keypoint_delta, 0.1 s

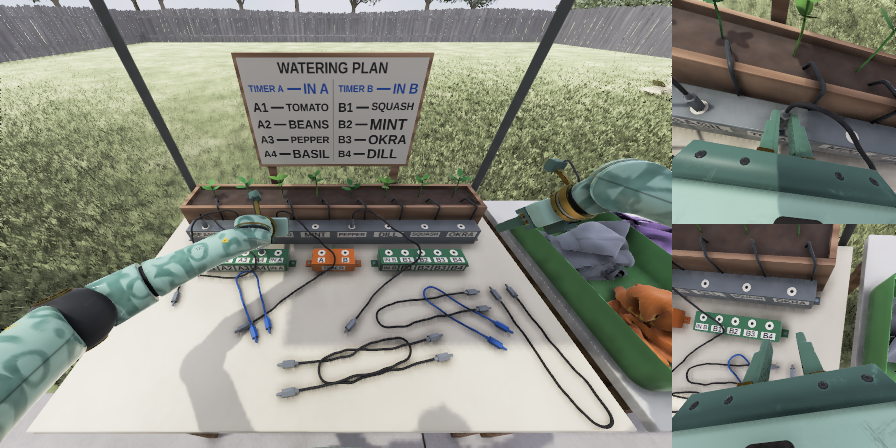R 425 376 401, -16 86 48, 94 -1 34, 34. L -187 479 522, 0 59 81, 100 1 0, 13. Base. Head 0 43. Camera 574, 0 68 73, 100 0 0

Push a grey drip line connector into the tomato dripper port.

R500500501 L501508501484501501509501500 B500500500
